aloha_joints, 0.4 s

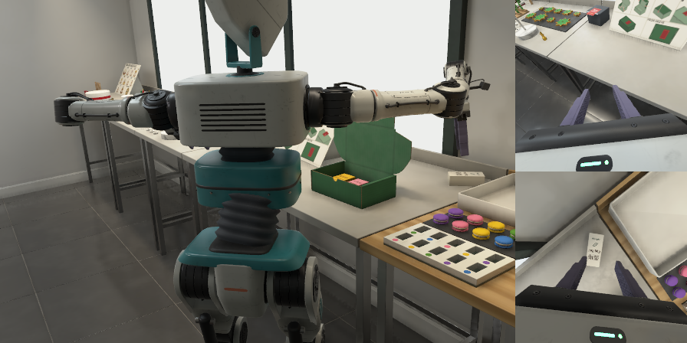R joints 83 67 -72 61 74 -97 81, 482 -611 131, 0 -14 -99, -100 -1 0, 68. L joints 114 89 -124 139 44 -51 58, 470 311 144, 73 -10 -67, -14 -99 0, 56. Torso joints 353. Base. Camera -1172 -356 582, 92 25 -30, 24 -97 -6
[1.988, 1.560, -2.159, 2.418, 0.766, -0.892, 1.006, 0.44, 1.446, 1.169, -1.262, 1.065, 1.294, -1.695, 1.419, 0.53, 0.353, 0.000, 0.000, 0.000]

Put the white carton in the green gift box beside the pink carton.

[1.988, 1.557, -2.159, 2.416, 0.767, -0.893, 1.008, 0.44, 1.415, 1.126, -1.265, 0.973, 1.285, -1.642, 1.376, 0.50, 0.353, 0.000, 0.000, 0.001]
